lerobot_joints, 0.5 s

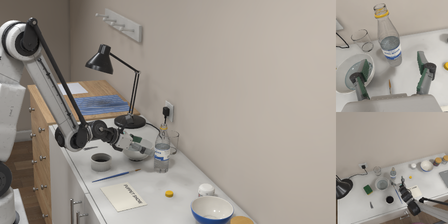R joints -18 19 154 -27 29 32, 655 148 127, 90 7 -43, 6 -100 -4, 110. Torso joints 258. Camera -18 -1391 925, 41 84 -36, 91 -42 6
{"j1.pos": -18.1, "j2.pos": 18.7, "j3.pos": 154.3, "j4.pos": -26.5, "j5.pos": 28.8, "j6.pos": 32.1, "grip.pos": 87, "t1.pos": 258.0}

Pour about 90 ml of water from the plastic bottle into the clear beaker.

{"j1.pos": -18.3, "j2.pos": 20.0, "j3.pos": 155.6, "j4.pos": -27.1, "j5.pos": 28.1, "j6.pos": 30.3, "grip.pos": 87, "t1.pos": 258.1}
